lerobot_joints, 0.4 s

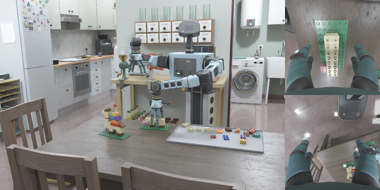R joints 101 88 -64 133 117 -116 -39, 292 -319 334, 0 0 -100, 0 100 0, 112, tips 19 -66 131, 19 66 131, -19 66 131, -19 -66 131. L joints 79 18 -94 83 -100 81 88, 486 34 62, 0 0 -100, 92 39 -1, 105, tips 19 61 133, 19 -61 133, -19 -61 133, -19 61 133. Torso joints 653. Camera 1879 1183 609, -72 -66 -21, -67 74 -2
{"right_j1.pos": 101.2, "right_j2.pos": 88.3, "right_j3.pos": -64.3, "right_j4.pos": 132.6, "right_j5.pos": 117.2, "right_j6.pos": -116.1, "right_j7.pos": -39.2, "right_grip.pos": 100, "right_thumb_x.pos": 18.6, "right_thumb_y.pos": -65.9, "right_thumb_z.pos": 131.1, "right_index_x.pos": 18.6, "right_index_y.pos": 65.7, "right_index_z.pos": 131.2, "right_middle_x.pos": -18.6, "right_middle_y.pos": 65.7, "right_middle_z.pos": 131.2, "right_ring_x.pos": -18.6, "right_ring_y.pos": -65.7, "right_ring_z.pos": 131.2, "left_j1.pos": 78.6, "left_j2.pos": 18.5, "left_j3.pos": -94.1, "left_j4.pos": 82.5, "left_j5.pos": -99.7, "left_j6.pos": 80.8, "left_j7.pos": 87.9, "left_grip.pos": 94, "left_thumb_x.pos": 19.0, "left_thumb_y.pos": 60.7, "left_thumb_z.pos": 132.6, "left_index_x.pos": 18.6, "left_index_y.pos": -60.8, "left_index_z.pos": 132.8, "left_middle_x.pos": -18.6, "left_middle_y.pos": -61.3, "left_middle_z.pos": 132.6, "left_ring_x.pos": -18.6, "left_ring_y.pos": 60.8, "left_ring_z.pos": 133.0, "t1.pos": 653.1}

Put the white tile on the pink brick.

{"right_j1.pos": 101.2, "right_j2.pos": 88.3, "right_j3.pos": -64.3, "right_j4.pos": 132.6, "right_j5.pos": 117.2, "right_j6.pos": -116.0, "right_j7.pos": -39.2, "right_grip.pos": 100, "right_thumb_x.pos": 18.6, "right_thumb_y.pos": -65.8, "right_thumb_z.pos": 131.2, "right_index_x.pos": 18.6, "right_index_y.pos": 65.7, "right_index_z.pos": 131.2, "right_middle_x.pos": -18.6, "right_middle_y.pos": 65.7, "right_middle_z.pos": 131.2, "right_ring_x.pos": -18.6, "right_ring_y.pos": -65.7, "right_ring_z.pos": 131.2, "left_j1.pos": 78.8, "left_j2.pos": 20.4, "left_j3.pos": -94.1, "left_j4.pos": 85.3, "left_j5.pos": -99.7, "left_j6.pos": 81.1, "left_j7.pos": 89.0, "left_grip.pos": 83, "left_thumb_x.pos": 19.0, "left_thumb_y.pos": 53.8, "left_thumb_z.pos": 130.7, "left_index_x.pos": 18.6, "left_index_y.pos": -53.6, "left_index_z.pos": 130.6, "left_middle_x.pos": -18.6, "left_middle_y.pos": -53.7, "left_middle_z.pos": 131.0, "left_ring_x.pos": -18.6, "left_ring_y.pos": 53.6, "left_ring_z.pos": 131.0, "t1.pos": 653.2}
